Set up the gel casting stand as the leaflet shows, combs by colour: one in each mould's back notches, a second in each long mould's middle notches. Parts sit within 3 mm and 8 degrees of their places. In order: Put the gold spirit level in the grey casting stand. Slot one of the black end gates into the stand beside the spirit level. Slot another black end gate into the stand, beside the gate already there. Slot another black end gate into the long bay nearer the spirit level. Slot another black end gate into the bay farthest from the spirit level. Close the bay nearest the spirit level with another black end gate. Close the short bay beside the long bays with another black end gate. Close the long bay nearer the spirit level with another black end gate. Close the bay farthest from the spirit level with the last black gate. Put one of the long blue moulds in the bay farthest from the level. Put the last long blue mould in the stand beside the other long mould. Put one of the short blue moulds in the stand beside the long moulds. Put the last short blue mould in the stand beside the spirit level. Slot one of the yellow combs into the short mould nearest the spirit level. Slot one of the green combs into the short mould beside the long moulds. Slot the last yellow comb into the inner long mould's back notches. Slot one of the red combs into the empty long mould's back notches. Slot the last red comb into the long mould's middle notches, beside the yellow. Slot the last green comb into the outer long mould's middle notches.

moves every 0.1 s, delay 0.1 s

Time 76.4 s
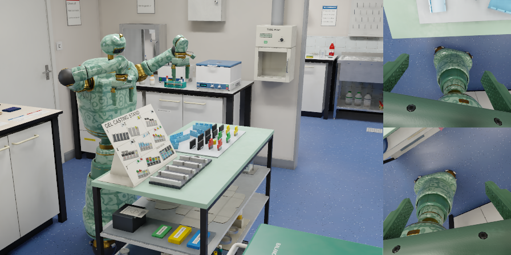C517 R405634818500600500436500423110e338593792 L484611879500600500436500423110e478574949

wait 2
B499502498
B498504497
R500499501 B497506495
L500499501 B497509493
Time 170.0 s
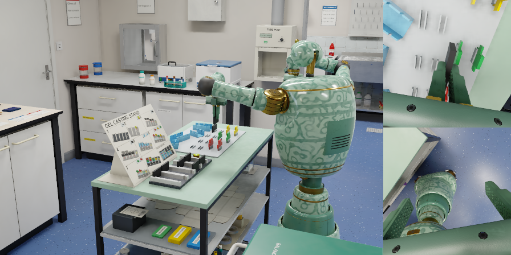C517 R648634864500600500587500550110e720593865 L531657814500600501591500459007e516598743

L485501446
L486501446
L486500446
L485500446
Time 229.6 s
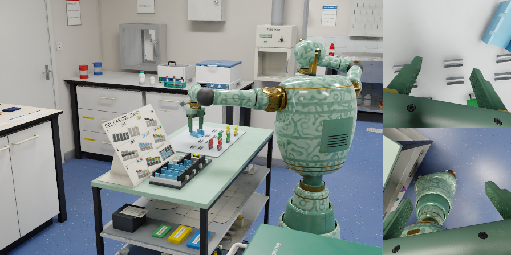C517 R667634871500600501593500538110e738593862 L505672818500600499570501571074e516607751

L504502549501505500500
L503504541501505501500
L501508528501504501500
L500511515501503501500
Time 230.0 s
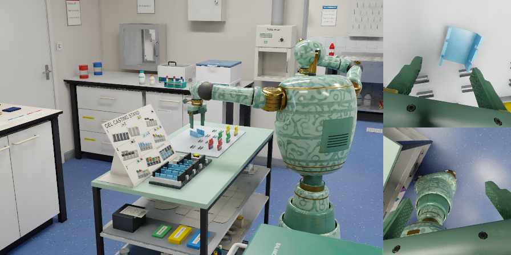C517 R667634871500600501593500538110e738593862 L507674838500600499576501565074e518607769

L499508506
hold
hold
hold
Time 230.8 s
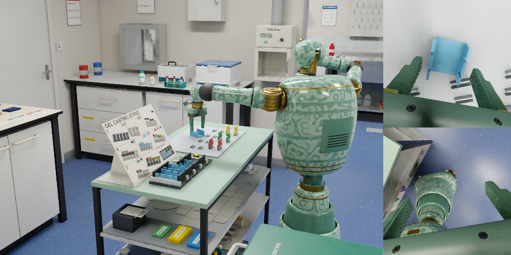C517 R667634871500600501593500538110e738593862 L507680840500600500577500564074e519609771

L500511500
L500506500
hold
hold
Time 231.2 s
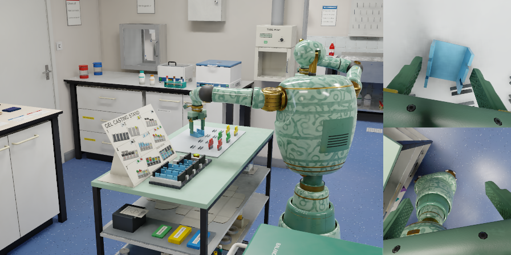C517 R667634871500600501593500538110e738593862 L507683841500600500577500564074e519611771

L500500499500500500477
hold
hold
hold
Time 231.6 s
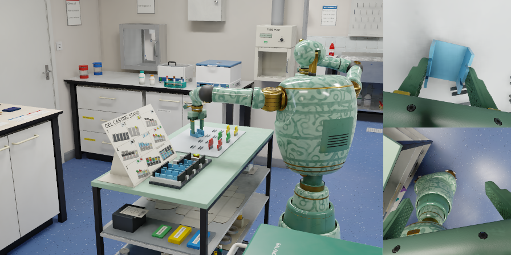C517 R667634871500600501593500538110e738593862 L507683840500600500577500564056e519611771

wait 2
L501492497500499500500
L500484491500498500500
L500481479500497500500
L499483465500495500500
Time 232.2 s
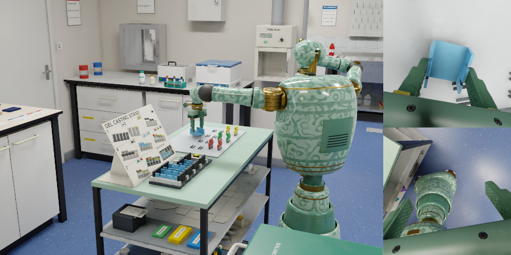C517 R667634871500600500593500538110e738593862 L507678836500600500575500566056e517609766

L498487455500495500500
L498491449500495499500
L498494447499495499500
L499495447499495499500
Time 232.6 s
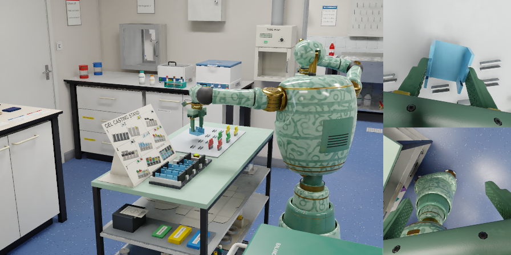C517 R667634871500600500593500538110e738593862 L506674816500600501570499572056e516609744

L499494447499495500500
L498494447499495500500
L498495447499495500500
L498495446499494499500e519517452
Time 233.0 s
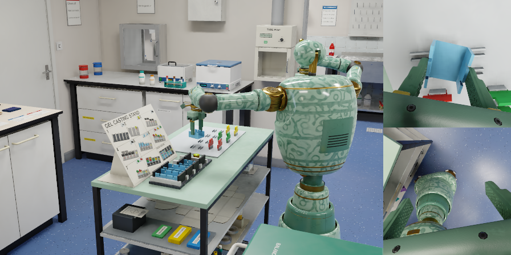C517 R667634871500600500593500538110e738593862 L505671794499600501564500577056e520614722

L498495446499495499500e521519456
L498495447499495500500e524519458
L498495447499495500500e526517462
L499495446499495500500e528515465
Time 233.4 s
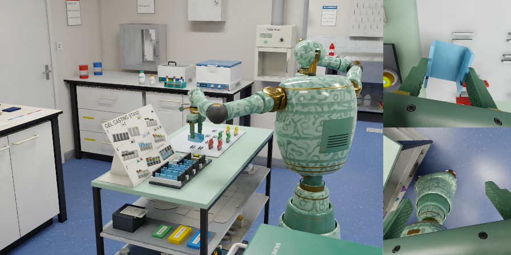C517 R667634871500600500593500538110e738593862 L504669771500600501558499581056e530623704

L498494446499495500500e530511466
L498494446499495499500e530508470
L498495446499495499500e531506472
L498495447499495500500e530505476
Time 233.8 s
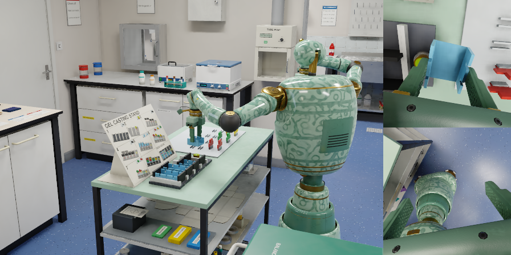C517 R667634871500600500593500538110e738593862 L503667749500600501552499585056e543627690

L498495447499494500500e530503478
L498496448499494500500e528504482
L498500455499495500500e524504486
L499503464499495500500e519507491
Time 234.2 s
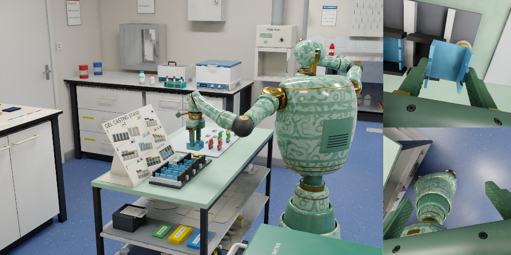C517 R667634870500600501593500538110e738593862 L503666728500600500545500589056e555629682

L499507477499496500500e512506495
L500509490499498500500e506508499
L500506497e502504500
hold
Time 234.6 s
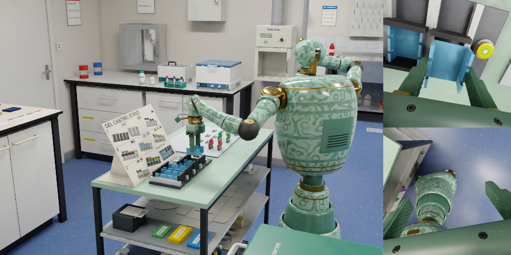C517 R667634871500600501593500538110e738593862 L502669722500600499542501591056e558632681

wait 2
L500500500
L499501500501500500500
L499502500
L499503499
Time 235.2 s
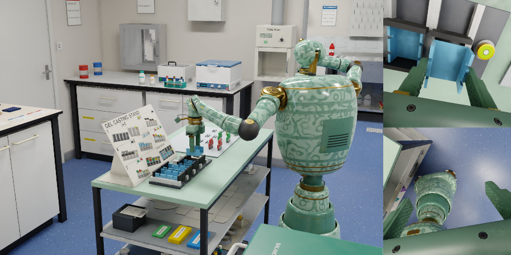C517 R667634871500600501593500538110e738593862 L502669722500600500542500591056e559633681

L500504499
L500505500
L500505500
L500505500
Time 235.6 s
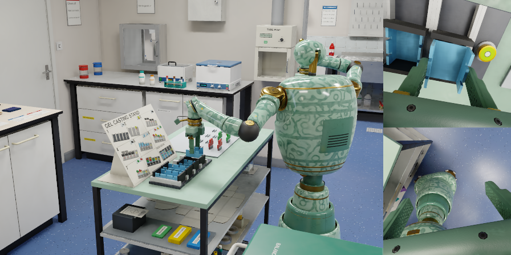C517 R667634871500600501593500538110e738593862 L502671722500600500542500591056e559634681

L500505500
L500505500
L501505500
L501505500e502509502
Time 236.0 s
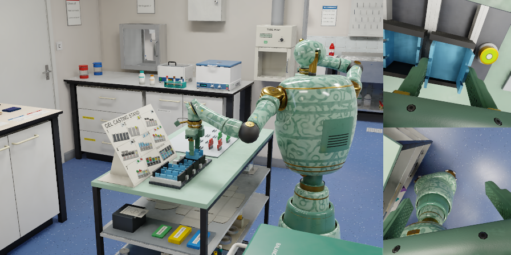C517 R667634871500600501593500538110e738593862 L502674722500600500542500591056e559636682

L500505500e501508502
L500505500
L500505499
L500504499
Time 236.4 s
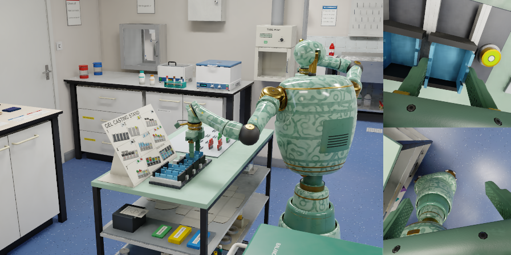C517 R667634871500600501593500538110e738593862 L502676722500600500542500591056e560638682

L500505500
L500505500
L500505500
L501505500
